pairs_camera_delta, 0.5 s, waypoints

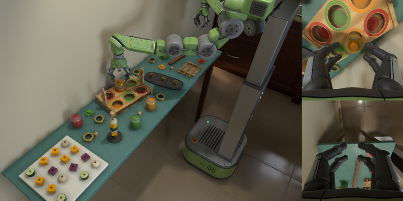R 393 -598 2031, -2 71 71, 81 43 -40, 26, tips 18 -21 147, 18 21 146, -18 21 146, -18 -21 146. L -189 -140 1562, -3 71 70, -99 5 -9, 61, tips 19 38 146, 18 -38 146, -18 -38 146, -18 38 147. Base. Camera 1131, 3 -71 -70

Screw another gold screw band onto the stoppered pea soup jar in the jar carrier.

R: position x=+1 y=+0 z=+1 rotation rx=-0.1 ry=-0.1 rz=+0.0 grip=+1 thumb thumb_x=+0 thumb_y=+1 thumb_z=+0 index index_x=+0 index_y=+0 index_z=+0 middle middle_x=+0 middle_y=+0 middle_z=+0 ring ring_x=+0 ring_y=+1 ring_z=+0 | L: position x=+48 y=-79 z=+69 rotation rx=+0.2 ry=-12.6 rz=-12.7 thumb thumb_x=+0 thumb_y=+0 thumb_z=+0 index index_x=+0 index_y=+0 index_z=+0 middle middle_x=+0 middle_y=+0 middle_z=+0 ring ring_x=+0 ring_y=+0 ring_z=+0 | base forward=+0 left=+0 turn_left=+0.0
